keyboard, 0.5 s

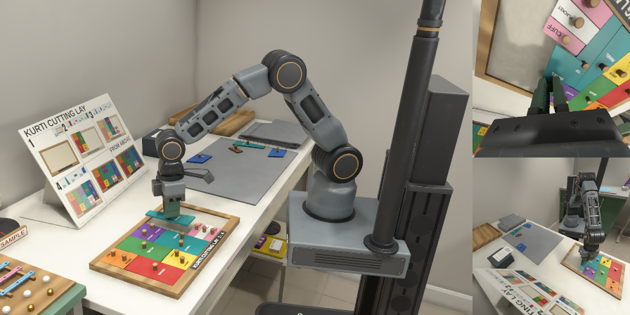R -144 584 990, 1 100 0, 36 0 -93, 10. Base. Camera 651, 2 39 92, 100 -5 0

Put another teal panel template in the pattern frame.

> f19 s1 e1 x10
